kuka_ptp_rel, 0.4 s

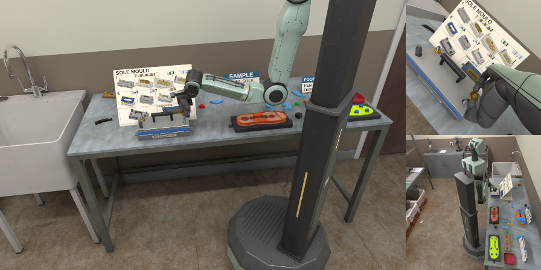R joints -37 0 107 -34 -90 62, 498 176 112, 1 0 -100, 86 -51 1, 11, tips 23 35 129, 24 76 130, 8 54 76, -14 52 68. Torso joints 790. Base. Camera -354 1068 825, 53 -63 -57, -79 -62 -4

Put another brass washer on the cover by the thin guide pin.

PTP_REL {A1 -0.15, A2 -0.55, A3 -2.58, A4 0.02, A5 3.01, A6 2.26}
GRIP(0.0)
